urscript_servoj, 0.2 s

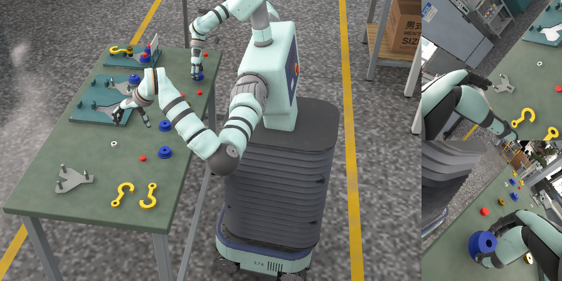R joints 53 88 -57 122 128 -56 -40, 387 -232 839, 0 0 -100, 1 100 0, 35, tips 13 14 105, 18 62 105, 3 61 105. L joints -10 89 56 119 125 -107 61, 392 427 1088, 0 0 -100, -100 0 0, 81, tips 13 10 103, 18 -89 104, 3 -89 105. Torso joints 185. Base. Camera -159 1465 2022, 21 -72 -66, -96 -26 -2
servoj([0.9308, 1.5285, -0.9955, 2.1376, 2.2273, -0.9846, -0.7029]) # right
rq_move(146) # right
set_thumb([0.013, 0.014, 0.105]) # right
set_index([0.018, 0.062, 0.105]) # right
set_middle([0.003, 0.061, 0.105]) # right
servoj([-0.1662, 1.5543, 0.9833, 2.0817, 2.1817, -1.8658, 1.0595]) # left
rq_move(0) # left
set_thumb([0.013, 0.010, 0.103]) # left
set_index([0.018, -0.089, 0.104]) # left
set_middle([0.003, -0.089, 0.105]) # left
set_torso([0.185])
set_base([0.000, 0.000, 0.0000])

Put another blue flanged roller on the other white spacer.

servoj([1.0374, 1.5547, -0.9531, 2.1467, 2.3240, -1.0784, -0.5943]) # right
rq_move(192) # right
set_thumb([0.013, 0.022, 0.103]) # right
set_index([0.017, 0.057, 0.105]) # right
set_middle([0.003, 0.057, 0.104]) # right
servoj([-0.1659, 1.5545, 0.9819, 2.0810, 2.1808, -1.8646, 1.0585]) # left
set_base([0.000, 0.000, 0.0001])
